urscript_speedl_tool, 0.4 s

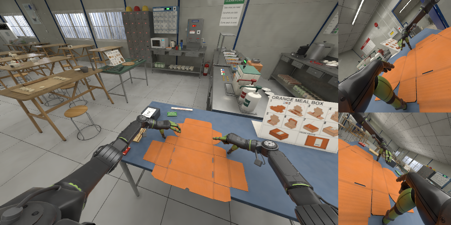R 321 582 428, -41 85 32, -68 -52 51, 75, tips 13 -15 122, 15 105 124, 6 43 75, -10 40 66, -21 39 59. L 19 582 517, 53 85 2, -85 53 -3, 96, tips 15 12 122, 21 -106 124, 4 -106 125, -13 -107 122, -28 -104 102. Base. Camera 626, 0 61 79, 100 0 0

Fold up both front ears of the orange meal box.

speedl(in_tool([0.006, 0.023, 0.011, -0.01, 0.00, 0.00]), a=5) # right
rq_move(94) # right
set_thumb([0.003, 0.006, 0.002]) # right
set_index([0.000, 0.000, 0.000]) # right
set_middle([0.000, 0.000, 0.000]) # right
set_ring([0.000, 0.000, 0.000]) # right
set_little([0.000, 0.000, 0.000]) # right
speedl(in_tool([0.007, -0.023, 0.010, 0.00, 0.00, 0.00]), a=5) # left
rq_move(0) # left
set_thumb([0.002, -0.008, 0.004]) # left
set_index([0.000, 0.000, 0.000]) # left
set_middle([0.000, 0.000, 0.000]) # left
set_ring([0.000, 0.000, 0.000]) # left
set_little([0.000, 0.000, 0.000]) # left
set_base([0.000, 0.000, 0.000])
